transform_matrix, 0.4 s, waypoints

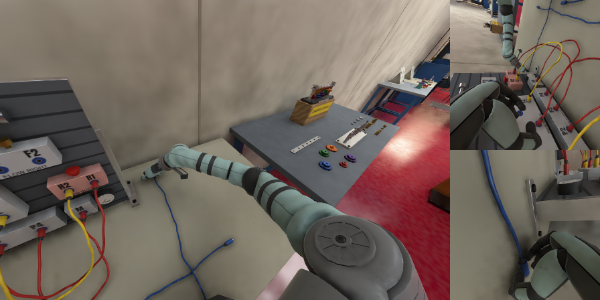R 663 -115 1, 58 -4 -82, 7 100 0, 11, tips 14 23 90, 14 57 92, 5 36 62. L 442 335 235, 56 10 -82, -17 99 1, 13, tips 15 -22 91, 14 -57 92, 6 -37 62. Base. Head -38 31. Camera 158 -54 532, 58 -52 -63, -60 -79 11
right matrix: -0.813 0.069 0.578 0.663 0.057 0.998 -0.038 -0.115 -0.579 0.002 -0.815 0.001; gripper: 0.011; thumb: 0.014 0.023 0.090; index: 0.014 0.057 0.092; middle: 0.005 0.036 0.062
left matrix: -0.811 -0.170 0.560 0.442 -0.135 0.985 0.104 0.335 -0.569 0.009 -0.822 0.235; gripper: 0.013; thumb: 0.015 -0.022 0.091; index: 0.014 -0.057 0.092; middle: 0.006 -0.037 0.062
base: 0.000 0.000 0.000
head: -0.656 0.541

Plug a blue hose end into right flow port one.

right matrix: -0.814 0.069 0.577 0.664 0.057 0.998 -0.039 -0.115 -0.579 0.001 -0.816 0.001; gripper: 0.003; thumb: 0.014 0.027 0.090; index: 0.016 0.049 0.092
left matrix: -0.812 -0.170 0.559 0.443 -0.135 0.985 0.105 0.334 -0.568 0.010 -0.823 0.235; gripper: 0.012; middle: 0.006 -0.037 0.061
